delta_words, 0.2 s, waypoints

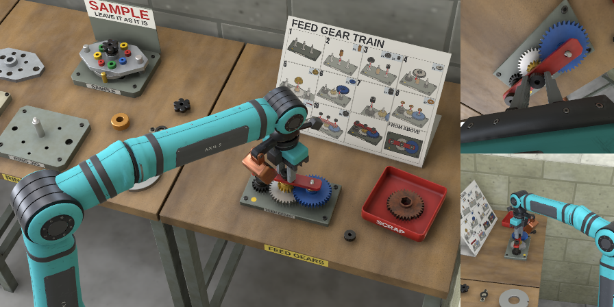R 17 1471 1153, 0 100 0, 66 0 -75, 27. Camera 1565, -6 77 64, 100 8 0

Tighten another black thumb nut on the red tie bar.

R right 0 tipaway 0 open 15
